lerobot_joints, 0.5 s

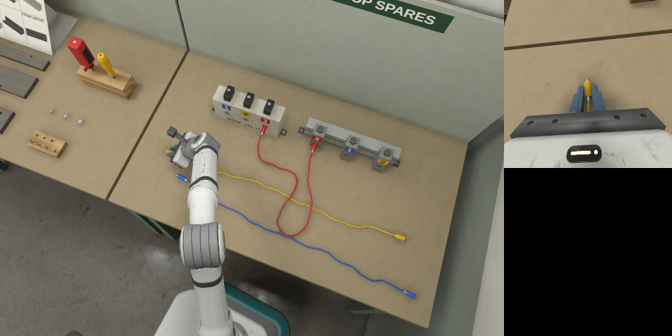R joints -32 32 93 53 48 -98, 525 450 19, -7 66 -75, 100 10 0, 13. Torso joints 328. Camera 185 -40 1250, 31 17 -93, 46 -89 0
{"j1.pos": -32.3, "j2.pos": 31.8, "j3.pos": 93.3, "j4.pos": 53.1, "j5.pos": 47.7, "j6.pos": -97.9, "grip.pos": 12, "t1.pos": 328.0}

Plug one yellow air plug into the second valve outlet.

{"j1.pos": -32.6, "j2.pos": 23.5, "j3.pos": 98.2, "j4.pos": 50.0, "j5.pos": 37.6, "j6.pos": -79.8, "grip.pos": 0, "t1.pos": 328.0}
